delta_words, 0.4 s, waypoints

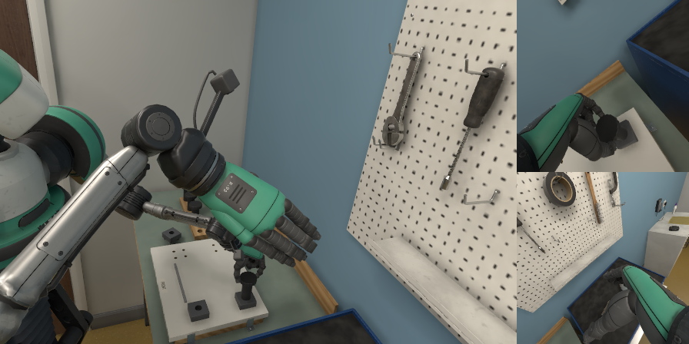R 61 277 432, 40 67 63, 77 13 -63, 96, tips 15 -12 123, 21 106 124, 4 106 125, -13 107 122, -28 104 102. L 53 747 815, -1 100 0, -90 -1 -43, 31, tips 16 -13 124, 16 -76 125, 6 -43 71, -10 -40 63, -21 -39 57. Base. Camera 852, 5 44 90, 99 -11 0

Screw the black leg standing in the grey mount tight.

R right 1 L right 3 up 1 near 2 tipnear 1 cw 45 tipright 1 close 15t501478497i502521495m500500496r500500496l501499497 B500500500
